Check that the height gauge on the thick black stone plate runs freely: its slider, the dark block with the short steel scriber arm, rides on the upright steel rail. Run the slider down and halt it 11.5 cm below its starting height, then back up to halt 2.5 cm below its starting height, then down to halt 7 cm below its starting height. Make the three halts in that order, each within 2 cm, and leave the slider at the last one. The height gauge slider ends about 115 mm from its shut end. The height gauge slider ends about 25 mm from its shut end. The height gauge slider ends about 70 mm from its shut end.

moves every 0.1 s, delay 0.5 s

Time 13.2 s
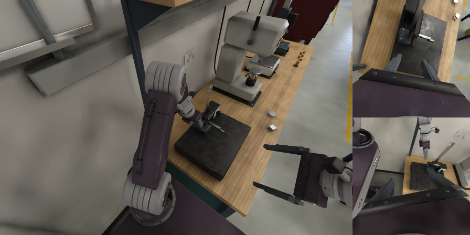C549 R566617300450567555540461583110e559540226 L527670385533590528580489441063e494559327

done
